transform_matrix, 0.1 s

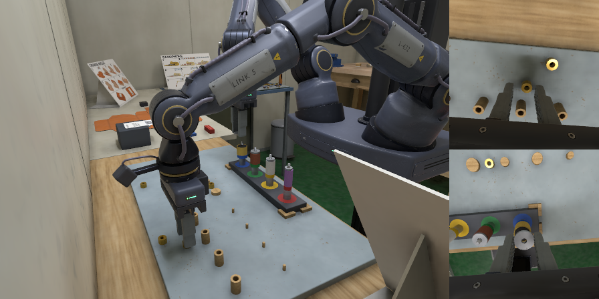R 412 -77 937, 0 0 -100, 0 -100 0, 27. L 651 166 847, 0 0 -100, 0 -100 0, 29. Base. Camera 756 577 1174, -39 -85 -37, -90 43 -3
right matrix: 1.000 0.003 0.002 0.412 0.003 -1.000 -0.002 -0.077 0.002 0.002 -1.000 0.937; gripper: 0.027
left matrix: 1.000 0.004 -0.004 0.651 0.004 -1.000 0.002 0.166 -0.004 -0.002 -1.000 0.847; gripper: 0.029
base: 0.000 0.000 0.000

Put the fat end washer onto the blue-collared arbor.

right matrix: 1.000 0.003 -0.001 0.404 0.003 -1.000 0.000 -0.074 -0.001 0.000 -1.000 0.926; gripper: 0.000
left matrix: 1.000 0.003 -0.003 0.652 0.003 -1.000 0.002 0.166 -0.003 -0.002 -1.000 0.846
